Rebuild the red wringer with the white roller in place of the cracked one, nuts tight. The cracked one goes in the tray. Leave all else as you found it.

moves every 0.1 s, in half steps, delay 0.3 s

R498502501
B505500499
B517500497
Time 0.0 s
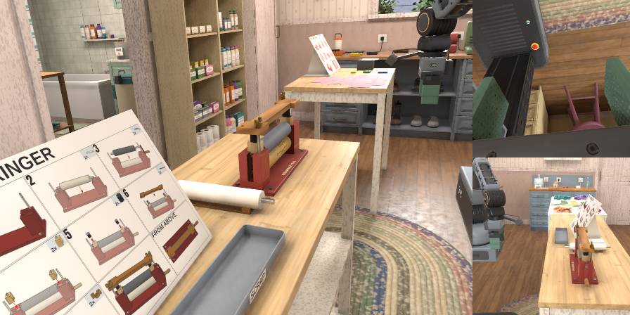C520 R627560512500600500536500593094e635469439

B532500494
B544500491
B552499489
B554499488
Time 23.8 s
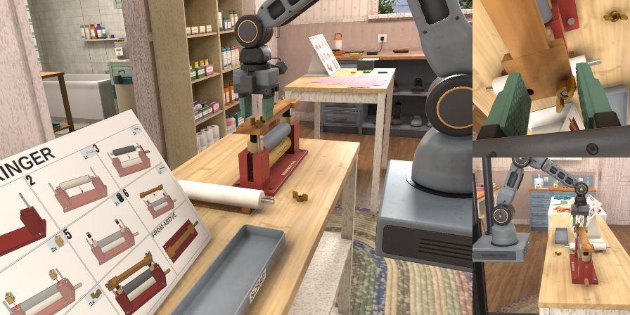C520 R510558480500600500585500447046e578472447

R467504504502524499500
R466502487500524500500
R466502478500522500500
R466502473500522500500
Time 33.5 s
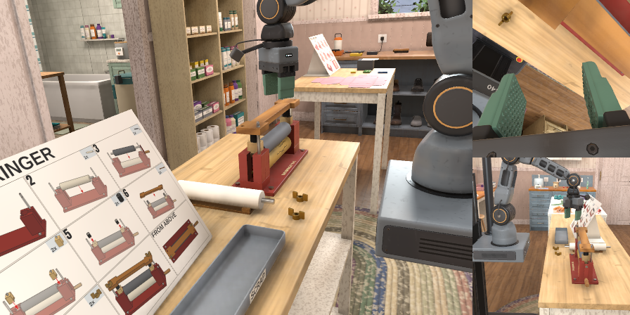C520 R523545487500600500451500587056e590468443

R491520589502438499500
R495542548500468500500
R498550516
R499532503
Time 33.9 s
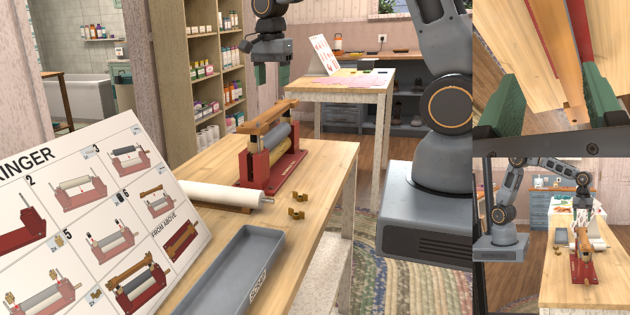C520 R521543509500600500413500549056e583472453

hold
hold
R498524501
R499544503
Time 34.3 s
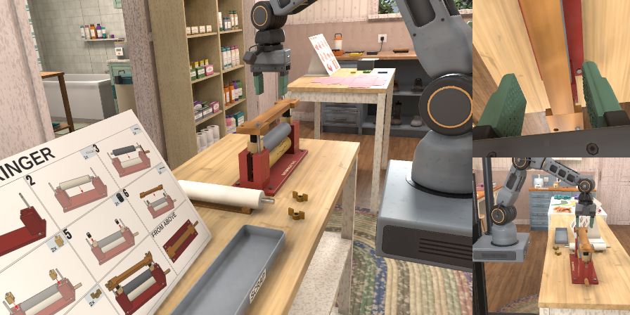C520 R521550512500600500409500541056e579475458

R499556503
R499558503
R499550503
R499538503
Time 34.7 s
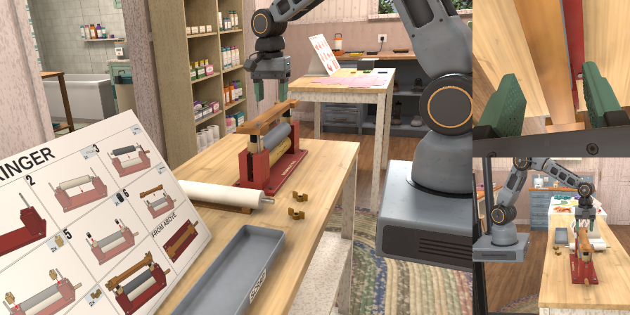C520 R521556512500600500409500541056e578475459

R501520502
R499508503
hold
hold
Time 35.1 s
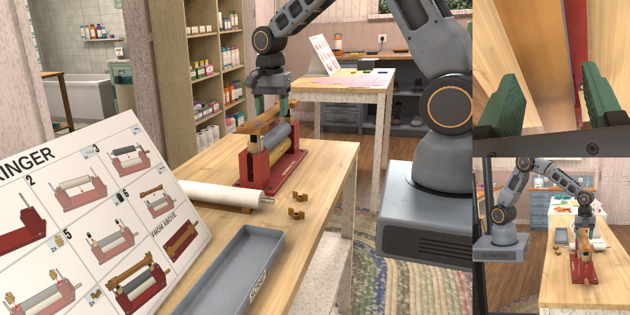C520 R521565512500600500409500541056e575477461

R499502503500500500460
R499502503500500500460
R499504503500500500460
hold
R501504502500500500460
R501502502500500500460
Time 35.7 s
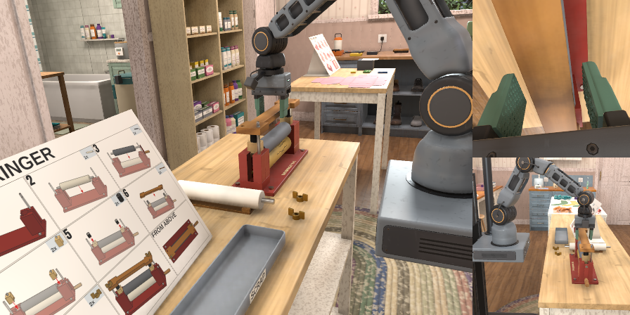C520 R521565512500600500409500541056e575477461

R499502503500500500464
hold
R499492503
R499474503
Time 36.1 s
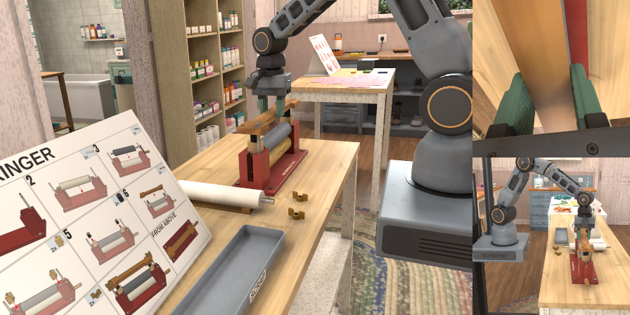C520 R521565512500600500409500541036e575477461

R499452503
R499438503
R482442514
R453460536
